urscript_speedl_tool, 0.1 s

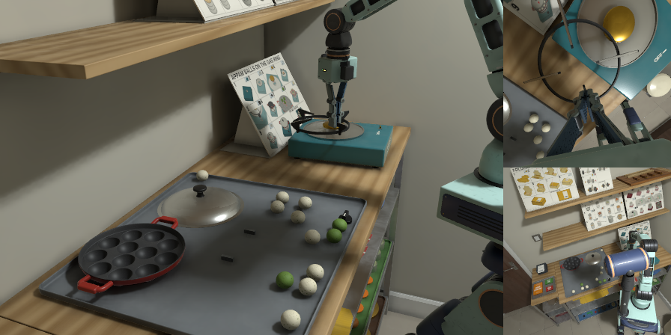R 233 434 1367, 0 100 0, 85 0 53, 3. Base. Camera 595, -1 39 92, 100 2 0

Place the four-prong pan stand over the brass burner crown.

speedl(in_tool([0.139, 0.186, 0.014, -0.04, -0.02, 0.42]), a=5)
rq_move(255)
set_base([0.000, 0.000, 0.00])
